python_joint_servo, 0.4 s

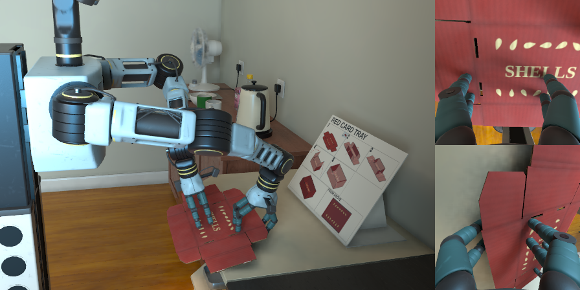R joints 85 11 -119 55 -58 68 36, 516 -68 29, -24 17 -96, -97 2 24, 65, tips 19 -41 131, 19 40 131, -19 40 131, -19 -40 131. L joints 94 22 -128 114 -121 58 15, 397 69 17, 26 0 -97, -1 -100 0, 112, tips 19 66 131, 19 -66 131, -19 -66 131, -19 66 131. Torso joints 672. Base. Camera 121 -1181 658, 24 92 -31, 97 -25 3
right.servo_j([1.487, 0.195, -2.082, 0.953, -1.005, 1.179, 0.627])
right.gripper.move(0.065)
right.move_thumb(0.019, -0.041, 0.131)
right.move_index(0.019, 0.040, 0.131)
right.move_middle(-0.019, 0.040, 0.131)
right.move_ring(-0.019, -0.040, 0.131)
left.servo_j([1.633, 0.379, -2.237, 1.990, -2.118, 1.009, 0.258])
left.gripper.move(0.112)
left.move_thumb(0.019, 0.066, 0.131)
left.move_index(0.019, -0.066, 0.131)
left.move_middle(-0.019, -0.066, 0.131)
left.move_ring(-0.019, 0.066, 0.131)
torso.move(0.672)
base.move(0.000, 0.000, 0.000)

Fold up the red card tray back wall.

right.servo_j([1.518, 0.235, -2.092, 1.058, -1.018, 1.150, 0.680])
right.move_index(0.019, 0.041, 0.131)
right.move_middle(-0.019, 0.041, 0.131)
right.move_ring(-0.019, -0.041, 0.131)
left.servo_j([1.609, 0.363, -2.213, 1.866, -1.889, 0.983, 0.056])
left.move_thumb(0.018, 0.065, 0.132)
left.move_middle(-0.019, -0.054, 0.134)
left.move_ring(-0.019, 0.054, 0.135)
